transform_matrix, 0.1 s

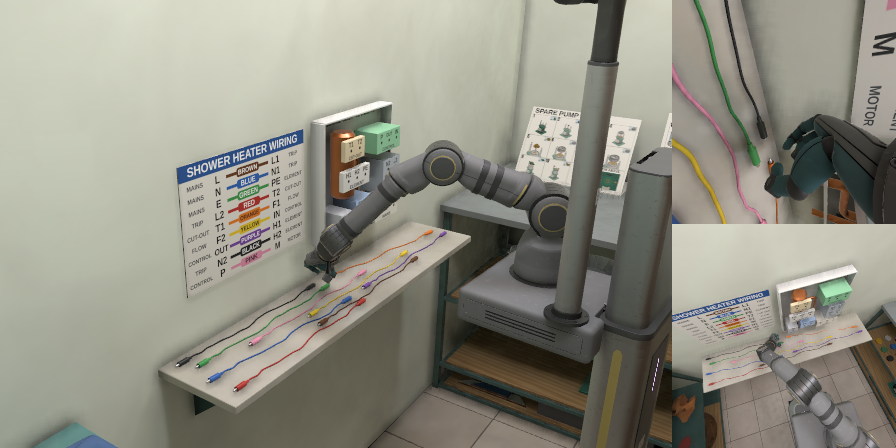R 588 160 46, 5 -58 -81, 100 9 0, 12, tips 14 22 91, 15 57 92, 5 37 62. Base. Camera -471 1410 835, 59 -72 -37, -77 -63 1
matrix: -0.069 0.996 0.051 0.588 0.807 0.086 -0.585 0.160 -0.587 0.001 -0.810 0.046; gripper: 0.012; thumb: 0.014 0.022 0.091; index: 0.015 0.057 0.092; middle: 0.005 0.037 0.062
base: 0.000 0.000 0.000

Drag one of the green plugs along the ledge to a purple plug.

matrix: -0.061 0.997 0.047 0.586 0.807 0.077 -0.586 0.183 -0.588 0.002 -0.809 0.026; index: 0.014 0.056 0.092; middle: 0.005 0.037 0.063
